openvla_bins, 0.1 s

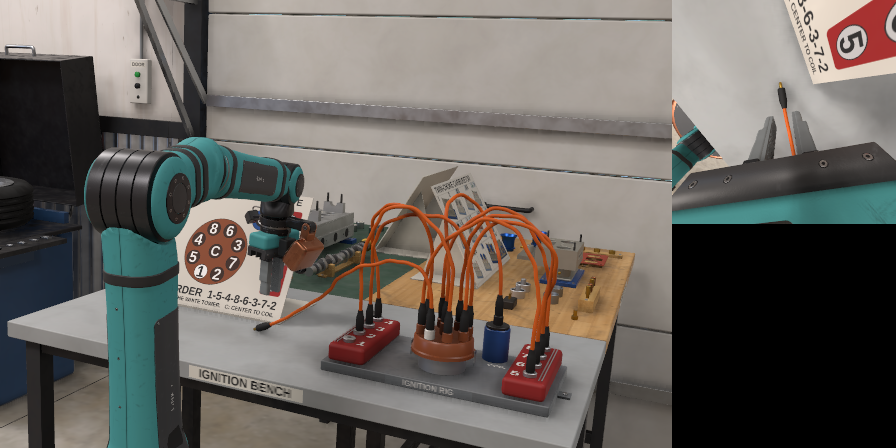R -137 132 1627, -10 97 22, 57 -12 81, 24. Base. Camera 539, 5 -98 -18

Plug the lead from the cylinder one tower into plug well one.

125 141 132 130 130 130 55 128 128 128
